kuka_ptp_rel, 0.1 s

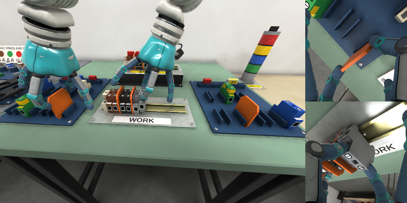R joints 97 23 -97 89 -71 47 66, 409 67 57, -8 36 -93, -98 -19 1, 33, tips 0 -23 122, 76 0 122, 0 24 122, -76 0 122. L joints 98 55 -107 123 -92 81 88, 358 267 58, -3 37 -93, 100 6 -1, 51, tips 0 31 122, 75 0 122, 0 -33 122, -75 0 122. Torso joints 453. Base. Head 7 36. Camera 164 12 206, 80 10 -59, 13 -99 0

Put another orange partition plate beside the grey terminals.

R: PTP_REL {A1 -0.42, A2 -0.35, A3 -0.28, A4 -0.33, A5 -0.33, A6 -0.32, A7 -0.04}
R: GRIP(18.3)
L: GRIP(35.8)
